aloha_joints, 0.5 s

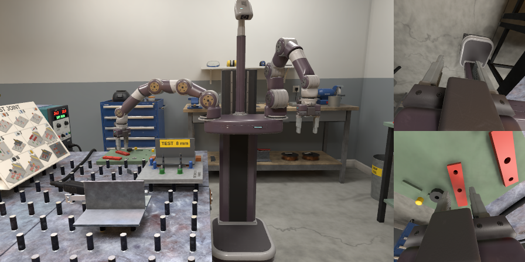R joints 98 63 13 54 -3 46 -147, -20 -732 65, -4 -6 -100, 78 -63 0, 43. L joints 15 -15 47 106 0 43 -17, 328 261 232, -1 0 -100, -3 -100 0, 65. Torso joints 687. Base. Camera 1570 -211 481, -98 -3 -19, -3 100 -2
[0.270, -0.263, 0.816, 1.846, 0.003, 0.751, -0.304, 0.69, 1.703, 1.099, 0.229, 0.947, -0.049, 0.799, -2.564, 0.45, 0.687, 0.000, 0.000, 0.000]

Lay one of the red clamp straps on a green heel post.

[0.271, -0.262, 0.816, 1.846, 0.003, 0.751, -0.305, 0.69, 1.703, 1.164, 0.230, 0.908, -0.051, 0.769, -2.563, 0.45, 0.687, 0.000, 0.000, 0.000]
